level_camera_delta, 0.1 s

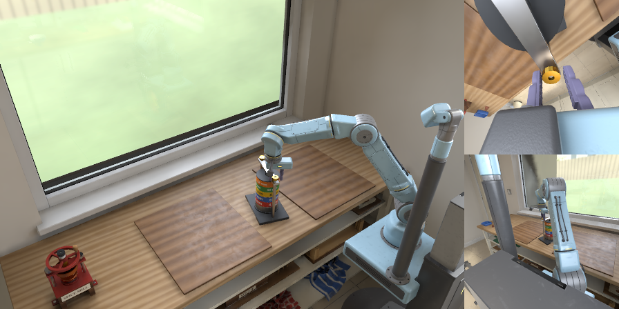R 155 1005 1313, 0 100 0, 100 0 1, 32. Base. Camera 1241, 0 56 83, 100 1 0

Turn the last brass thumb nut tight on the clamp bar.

R502500493500445500500 B500500500
